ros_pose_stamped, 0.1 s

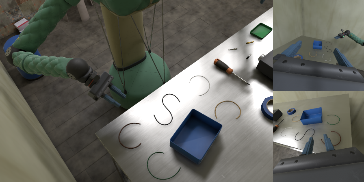R 654 -400 997, 74 44 -51, 51 -86 0, 35. L 716 307 1179, 37 -93 -7, -93 -36 -11, 110. Camera 1199 -558 1869, -52 22 -83, 50 86 -8
right_pose: {position: {x: 0.6540, y: -0.3996, z: 0.9970}, orientation: {x: -0.837, y: -0.230, z: -0.478, w: 0.134}}
right_gripper: {position: 0.0347}
left_pose: {position: {x: 0.7163, y: 0.3072, z: 1.1791}, orientation: {x: 0.582, y: -0.444, z: 0.584, w: 0.351}}
left_gripper: {position: 0.1100}

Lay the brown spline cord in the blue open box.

right_pose: {position: {x: 0.6750, y: -0.3861, z: 0.9553}, orientation: {x: -0.857, y: -0.236, z: -0.441, w: 0.122}}
right_gripper: {position: 0.0297}
left_pose: {position: {x: 0.7162, y: 0.3073, z: 1.1793}, orientation: {x: 0.581, y: -0.444, z: 0.585, w: 0.350}}
